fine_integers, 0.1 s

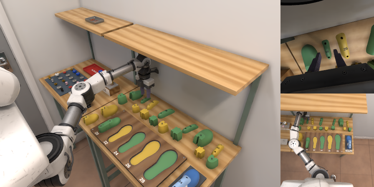R 860 222 46, 0 0 -100, 0 -100 0, 41. Base. Camera 228 -512 765, 51 63 -59, 75 -66 -6
86029,22198,4594,31405,40,29,4097,0,0,0

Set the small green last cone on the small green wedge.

86028,22198,2194,31410,42,31,3697,-4,-2,0
